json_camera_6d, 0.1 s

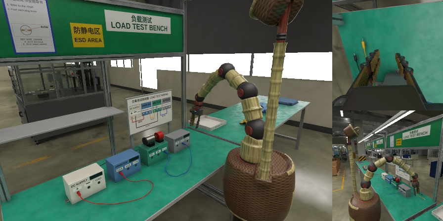R 261 135 1795, -10 90 43, 67 38 -64, 43. Base. Camera 785, -3 -96 -29
{"arm": {"position": [0.261, 0.135, 1.795], "rotation": [0.737, -0.218, 0.640, 0.668, 0.381, -0.639], "gripper": 0.043}, "base": [0.000, 0.000, 0.000]}

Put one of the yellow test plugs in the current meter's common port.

{"arm": {"position": [0.227, 0.151, 1.837], "rotation": [0.737, -0.216, 0.640, 0.671, 0.351, -0.654], "gripper": 0.043}, "base": [0.000, 0.000, 0.000]}
